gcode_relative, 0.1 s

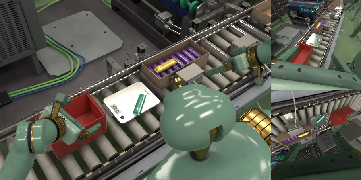R 354 -366 307, 65 36 -67, -19 93 31, 110. L 425 149 349, 39 -72 -57, -92 -30 -25, 110. Camera -85 308 1031, 54 -38 -75, -58 -82 -1

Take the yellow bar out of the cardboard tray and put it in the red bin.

T1 G91 G1 X-0.1 Y-0.1 Z-3.0
T2 G91 G1 X0.0 Y-0.1 Z-3.0
